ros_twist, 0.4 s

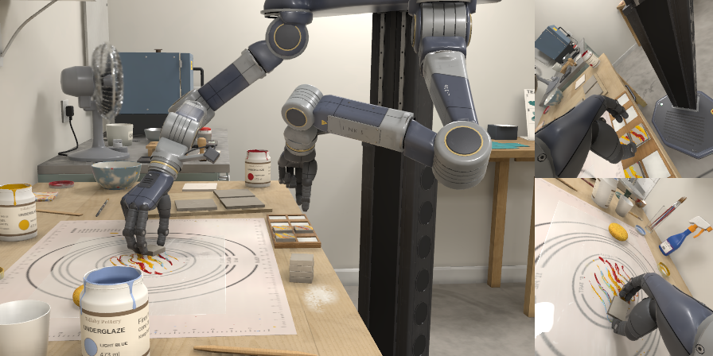R 550 -122 880, 0 0 -100, 97 26 0, 43, tips 14 19 124, 23 76 125, 6 76 125, -10 43 56, -22 42 51. L 242 -1 936, 0 0 -100, 69 73 0, 46, tips 15 -16 124, 23 -77 126, 7 -77 125, -10 -40 66, -21 -39 60. Base. Camera 1186 841 1206, -69 -70 -17, -71 70 0

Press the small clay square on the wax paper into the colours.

right_twist: {linear: {x: -0.045, y: -0.012, z: 0.025}, angular: {x: 0.00, y: 0.00, z: 0.00}}
right_gripper: {position: 0.046}
right_thumb: {thumb_x: 0.002, thumb_y: -0.002, thumb_z: 0.000}
right_index: {index_x: 0.000, index_y: 0.000, index_z: 0.000}
right_middle: {middle_x: 0.000, middle_y: 0.000, middle_z: 0.000}
right_ring: {ring_x: 0.000, ring_y: -0.004, ring_z: 0.015}
right_little: {little_x: 0.000, little_y: -0.003, little_z: 0.008}
left_twist: {linear: {x: 0.000, y: 0.000, z: 0.000}, angular: {x: 0.00, y: 0.00, z: 0.00}}
left_gripper: {position: 0.046}
left_thumb: {thumb_x: 0.000, thumb_y: 0.000, thumb_z: 0.000}
left_index: {index_x: 0.000, index_y: 0.000, index_z: 0.000}
left_middle: {middle_x: 0.000, middle_y: 0.000, middle_z: 0.000}
left_ring: {ring_x: 0.000, ring_y: 0.000, ring_z: 0.000}
left_little: {little_x: 0.000, little_y: 0.000, little_z: 0.000}
cmd_vel: {linear: {x: 0.000, y: 0.000}, angular: {z: 0.000}}
